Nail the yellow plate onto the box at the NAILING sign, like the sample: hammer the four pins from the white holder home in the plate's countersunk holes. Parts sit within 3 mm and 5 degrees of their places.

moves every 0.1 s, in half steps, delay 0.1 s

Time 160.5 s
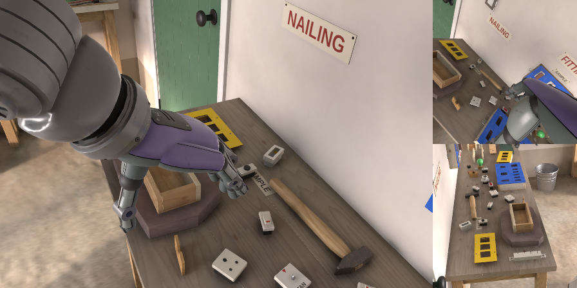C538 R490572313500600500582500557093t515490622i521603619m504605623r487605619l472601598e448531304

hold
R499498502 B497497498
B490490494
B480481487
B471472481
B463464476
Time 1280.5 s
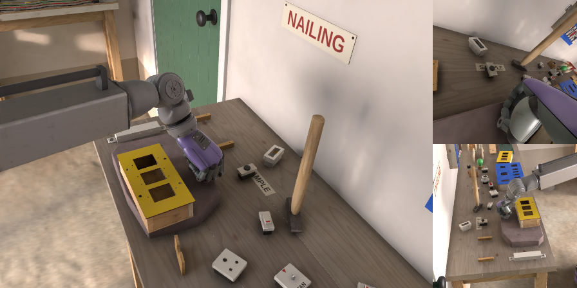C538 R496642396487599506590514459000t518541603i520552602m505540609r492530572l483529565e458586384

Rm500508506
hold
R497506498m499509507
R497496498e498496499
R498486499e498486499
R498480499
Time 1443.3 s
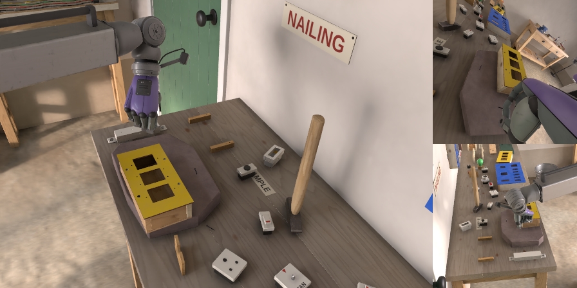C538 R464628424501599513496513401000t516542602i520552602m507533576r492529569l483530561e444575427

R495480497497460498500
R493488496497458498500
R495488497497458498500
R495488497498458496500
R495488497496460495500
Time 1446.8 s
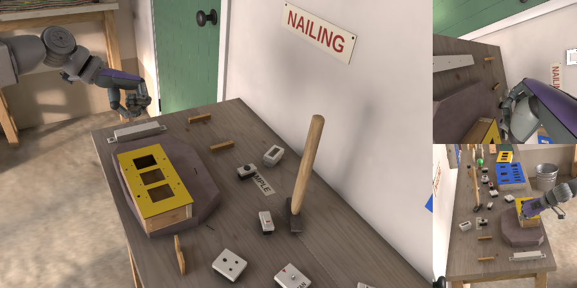C538 R459618419542579455575498566000t516542602i520552602m507533576r492529569l483530561e402574402

R495506497474480478500
R496508499474484474500
R496510499474486471500
R497512498474488471500
R496510499474488471500
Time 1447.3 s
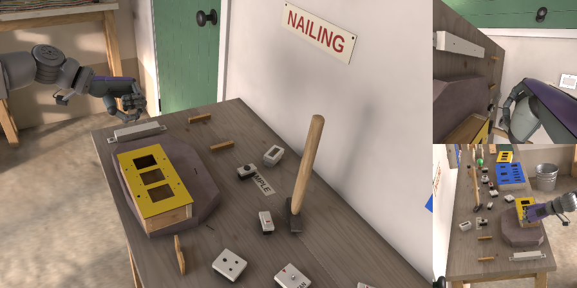C538 R458619418564557448564500577000t516542602i520552602m507533576r492529569l483530561e396583401

R497512498474488471500
R497512498474488471500
R497512498475488472500
R497508498479490474500
R498506496484492480500
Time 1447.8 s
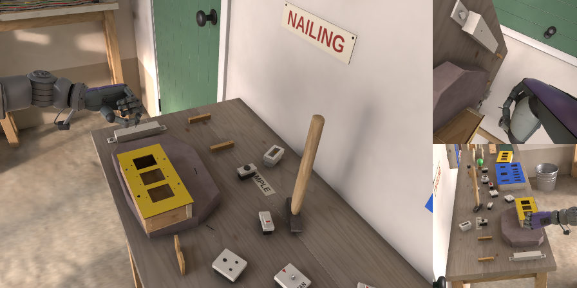C538 R458621418580527446556503583000t516542602i520552602m507533576r492529569l483530561e390595402

R499504497491496489500
hold
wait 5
Rm499500503l501501502
Rm500501504
Rm500501504
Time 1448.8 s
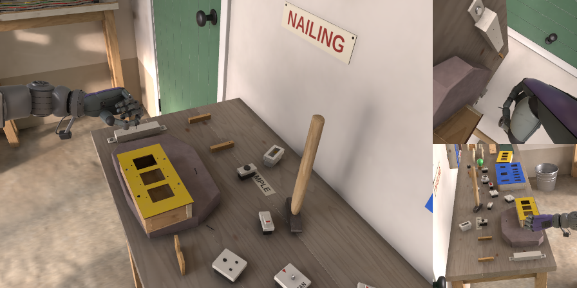C538 R458622418582518446554504584000t516542602i520552602m506533578r492529569l483531562e389600402

Rm500502504l501500501
Rm500502504
Rt501502500m500502504
Rm500502504
Rm499502504
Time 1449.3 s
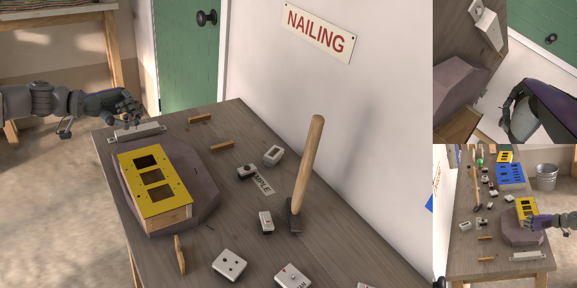C538 R458622418582518446554504584000t516542602i520552602m506535584r492529570l483531562e389600402

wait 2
Rm500502504l500499501
hold
Rm500502504
Rm500503504
Rl501500501
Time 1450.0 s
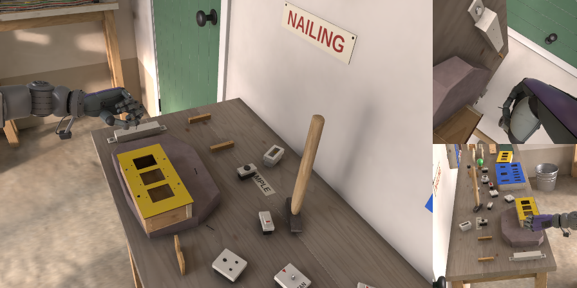C538 R458622418582518446554504584000t516543603i520552602m506538589r492529569l482530562e389600402

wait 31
Rm500498500
Rm499503504
Rm499503504
Rm500503504
Rm500503504
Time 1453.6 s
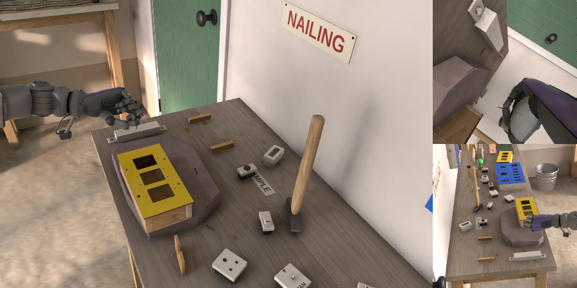C538 R458622418582518446554504584000t516543603i520552602m505539591r492529569l482530562e389600402

hold
hold
Rm500503504
hold
hold
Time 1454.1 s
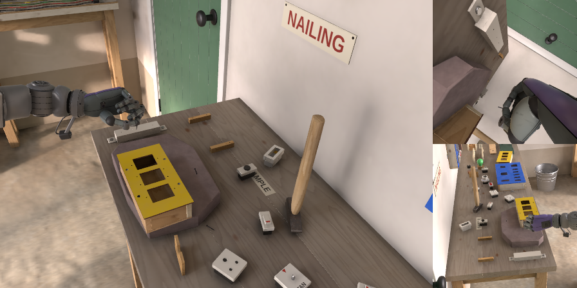C538 R458622418582518446554504584000t517543603i520552602m506540592r492529569l482530562e389600402

Rm500498500
Rm500503504
hold
Rm500503504
Rm499503504
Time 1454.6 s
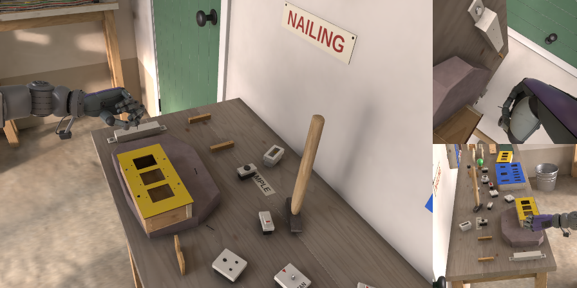C538 R458622418582518446554504584000t517543603i520552602m506541593r492529569l482530562e389600402

Rm499503504
hold
Rm500503504
hold
hold
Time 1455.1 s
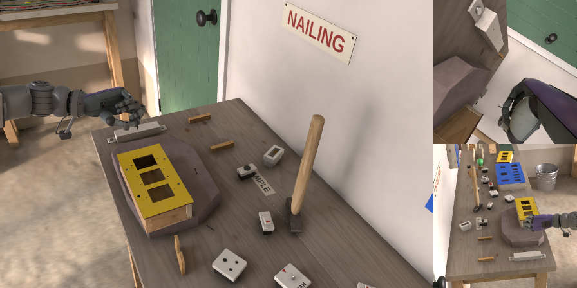C538 R458622418582518446554504584000t517543603i520552602m505544597r492529569l482530562e389600402

Rm500498500
Rm500503503
hold
hold
Rm499503503
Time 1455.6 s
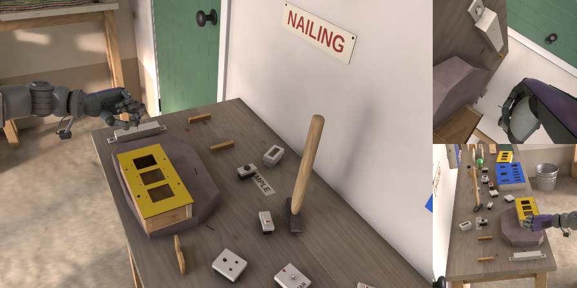C538 R458622418582518446554504584000t517543603i520552602m506545599r492529569l482530562e389600402

Ri501497498m499503503
Rm500504503
Rm500504503
hold
hold
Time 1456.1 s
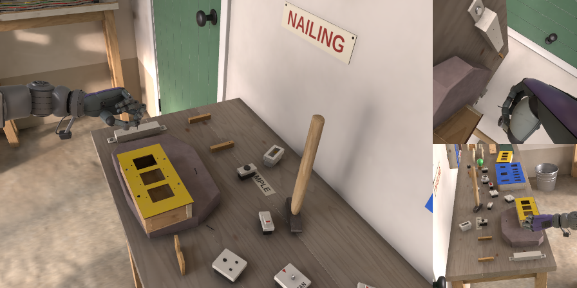C538 R458622418582518446554504584000t518543603i521552602m505550603r492529569l482530562e389600402

Ri500498498m500498500
Rm500501502
hold
Rm500502502
Rm500502502
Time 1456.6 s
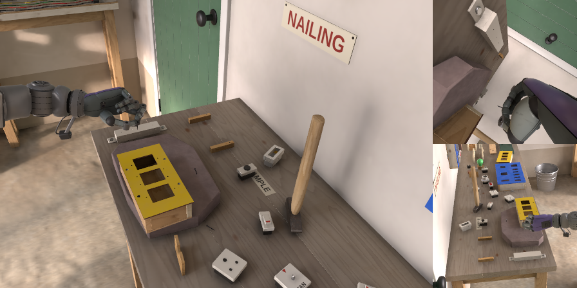C538 R458622418582518446554504584000t517543603i520552602m505552605r492529569l482530562e389600402

Ri500498499
Rm500501502
hold
hold
Rm500498500
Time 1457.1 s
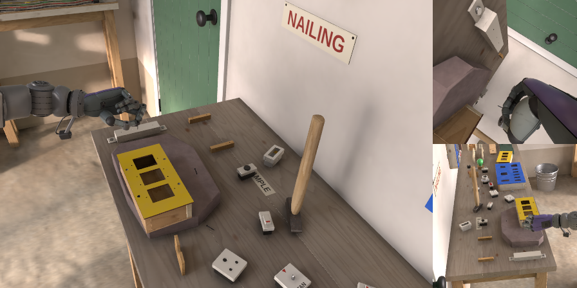C538 R458622418582518446554504584000t517543603i520552602m505553608r492529569l482530562e389600402

Rm500501502
hold
Rm500502502
Rm500502502
hold
Rm500501502
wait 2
Rm500500501
Rm500502502
